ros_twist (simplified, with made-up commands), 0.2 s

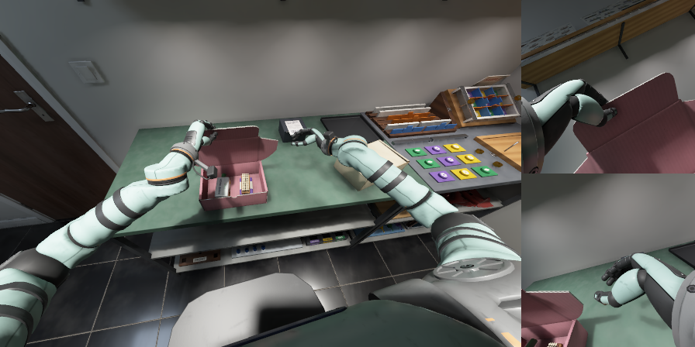R 549 -264 188, 38 81 -44, 91 -41 3, 22, tips 13 22 104, 18 57 105, 4 56 105. L 532 8 274, 64 -49 -59, -65 7 -76, 0, tips 15 -40 101, 13 -48 106, 2 -46 106. Base. Head -14 47. Camera 93 -20 593, 62 -16 -77, -24 -97 1

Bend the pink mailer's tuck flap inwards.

right_twist: {linear: {x: 0.031, y: 0.107, z: -0.004}, angular: {x: 0.25, y: -0.03, z: -0.19}}
right_gripper: {position: 0.022}
right_thumb: {thumb_x: 0.000, thumb_y: 0.000, thumb_z: 0.000}
right_index: {index_x: 0.000, index_y: 0.000, index_z: 0.000}
right_middle: {middle_x: 0.000, middle_y: 0.000, middle_z: 0.000}
left_twist: {linear: {x: -0.035, y: 0.005, z: -0.090}, angular: {x: -0.10, y: -0.71, z: 0.03}}
left_gripper: {position: 0.000}
left_thumb: {thumb_x: 0.008, thumb_y: -0.005, thumb_z: -0.001}
left_index: {index_x: 0.000, index_y: 0.000, index_z: 0.000}
left_middle: {middle_x: 0.000, middle_y: 0.000, middle_z: 0.000}
cmd_vel: {linear: {x: 0.000, y: 0.000}, angular: {z: 0.00}}
head: {pan: 0.00, tilt: 0.00}
